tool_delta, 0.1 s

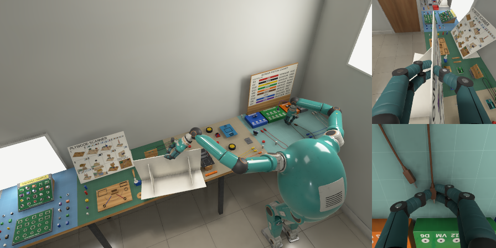R 796 1465 1605, 0 100 -1, -93 0 -38, 5, tips 0 -13 144, 12 10 146, -12 10 145. L -207 1089 968, -78 62 -11, -15 -2 99, 0, tips 0 6 144, 12 -10 145, -12 -5 146. Base. Camera 2305, -6 66 75, 100 8 0

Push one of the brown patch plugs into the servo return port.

R500502500500500500495t500529483i500474485m500475486 L500500499t500474484i500520490m500528483 B500500500
